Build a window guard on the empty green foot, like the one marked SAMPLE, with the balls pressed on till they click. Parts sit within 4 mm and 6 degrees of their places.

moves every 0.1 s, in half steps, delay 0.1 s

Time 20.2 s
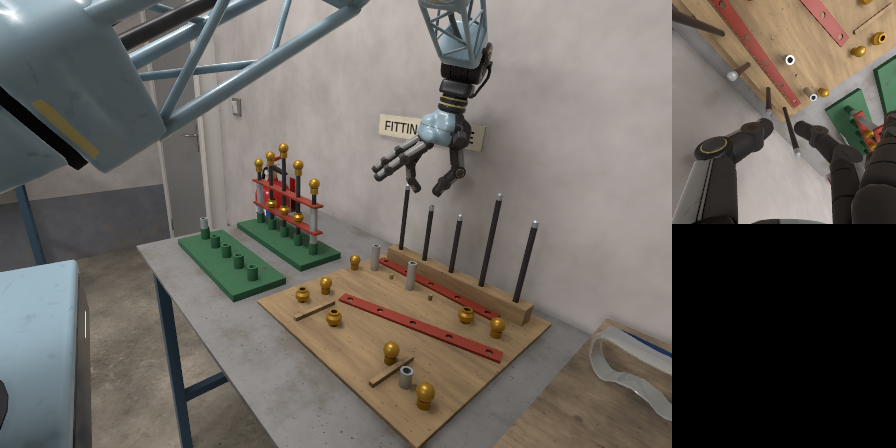C522 R561558460486599509401486498027t500473676i530625656m500524678r470625657e513466356

R514522502
hold
hold
hold
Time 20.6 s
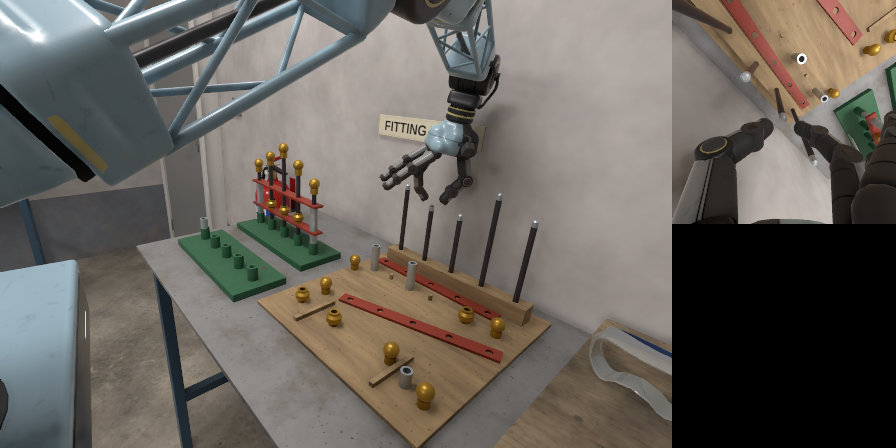C522 R563560461487599510401487499027t500473676i530625656m500524678r470625657e514468357

hold
R498520500t500501500m500499500
R498540500t500503499i500498502m500495499r500499501
R500560500t500501500i500499501m500499500r500501500
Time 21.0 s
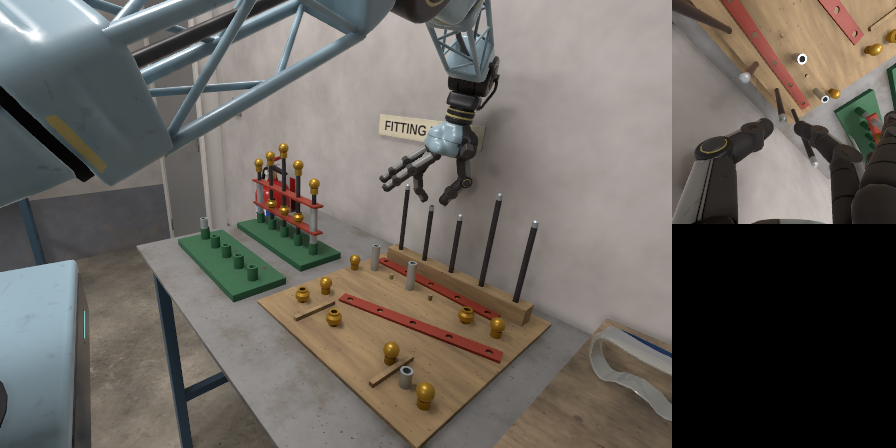C522 R562563461487599510401487499026t500474676i530625656m500523678r470625657e514468356

R500566500
R500568498
R500564500502500500500r500499501
R500564500
